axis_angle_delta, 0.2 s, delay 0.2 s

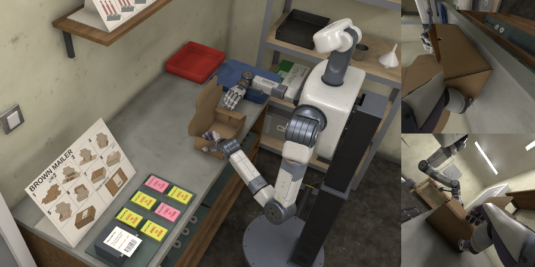R 480 -159 72, 12 77 -63, -19 64 74, 52, tips 15 14 124, 21 82 125, 4 80 125, -12 81 122, -27 83 109. L 485 110 32, 76 15 -63, -13 99 8, 6, tips 13 -37 123, 21 -58 124, 4 -59 124, -12 -59 121, -27 -58 109. Base. Camera -47 1267 1346, 31 -65 -69, -88 -48 5

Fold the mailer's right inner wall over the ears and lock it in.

right position: 0.5 4.5 1.0; rotation: -0.64 -0.74 -0.22 14.1; gripper: 6.8; thumb: 0.0 -0.8 0.0; index: -0.1 0.8 0.0; middle: 0.0 0.8 0.0; ring: 0.0 0.8 0.0; little: 0.0 0.7 0.0
left position: 0.1 0.1 -0.9; rotation: 0.34 -0.93 0.14 2.0; gripper: 0.0; thumb: 0.3 -1.0 -0.3; index: -0.1 0.4 -0.2; middle: 0.0 0.1 -0.1; ring: 0.0 0.2 -0.1; little: 0.0 0.0 0.0
base: 0.0 0.0 0.0
